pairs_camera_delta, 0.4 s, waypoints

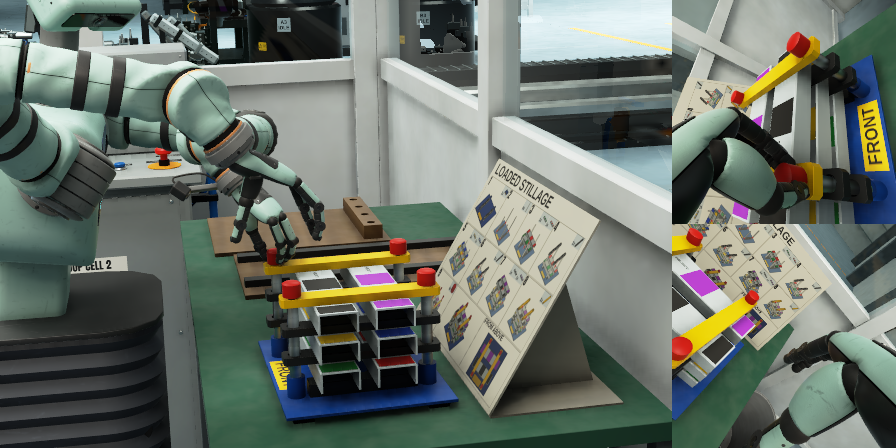R -75 11 1399, 3 97 26, 99 -7 16, 81, tips 13 -10 103, 18 89 104, 3 90 105. L -94 48 1672, 18 90 40, -78 -12 62, 16, tips 12 -24 104, 13 -51 105, 3 -53 105. Base. Camera 648, -3 -97 -26

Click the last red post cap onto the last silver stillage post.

R: position x=+1 y=+0 z=+1 rotation rx=+0.0 ry=+0.1 rz=-0.3 | L: position x=+1 y=+7 z=+3 rotation rx=+0.1 ry=-0.1 rz=+0.2 grip=-14 thumb thumb_x=+4 thumb_y=-26 thumb_z=-10 index index_x=+4 index_y=+20 index_z=-8 middle middle_x=+1 middle_y=+8 middle_z=-3 | base forward=+0 left=+1 turn_left=+0.0
